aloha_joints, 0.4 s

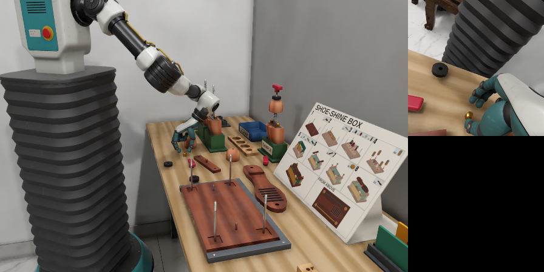R joints -21 50 92 82 -91 -111, 157 -419 32, -13 -4 -99, -34 94 1, 26, tips 15 26 124, 24 67 125, 7 68 125, -10 40 66, -22 39 60. Torso joints 453. Base. Camera -1015 -950 536, 88 33 -33, 35 -94 -1
[-0.361, 0.867, 1.606, 1.426, -1.587, -1.938, 0.27, 0.015, 0.026, 0.124, 0.024, 0.067, 0.125, 0.007, 0.068, 0.125, -0.010, 0.040, 0.066, -0.022, 0.039, 0.060, 0.453, 0.000, 0.000, 0.000]

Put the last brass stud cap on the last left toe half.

[-0.322, 0.812, 1.548, 1.368, -1.610, -1.976, 0.27, 0.015, 0.026, 0.124, 0.024, 0.067, 0.125, 0.007, 0.068, 0.125, -0.010, 0.040, 0.066, -0.021, 0.039, 0.060, 0.453, 0.000, 0.000, 0.000]
